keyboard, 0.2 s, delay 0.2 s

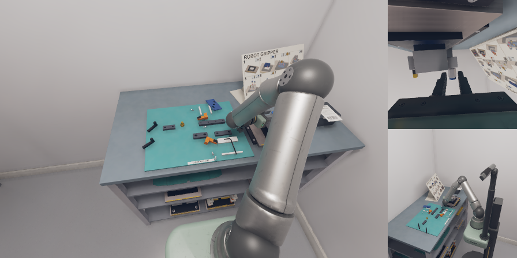R 375 559 587, 89 22 40, -41 0 91, 25. Base. Head -9 49. Camera 659, 0 75 66, 100 0 0

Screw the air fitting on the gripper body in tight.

> d1 r4 k6 q1 j7
